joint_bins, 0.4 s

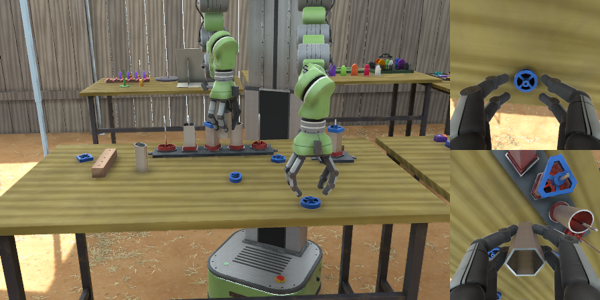R joints -34 -17 65 67 116 153 -22, 408 20 119, 0 0 -100, -99 14 0, 20, tips 18 -18 146, 18 18 146, -18 18 146, -18 -17 146. L joints 18 30 32 28 35 -110 -38, 611 374 46, 0 1 -100, -57 82 0, 51, tips 19 33 146, 18 -34 146, -18 -34 147, -18 34 147. Torso joints 779. Base. Camera 1600 668 478, -84 -45 -31, -47 88 -2

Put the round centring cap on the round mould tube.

96 88 192 117 94 165 114 11 128 128 128 128 128 128 128 128 128 128 128 128 129 131 124 127 126 132 126 104 128 128 128 128 128 128 128 128 128 128 128 128 128 128 128 128
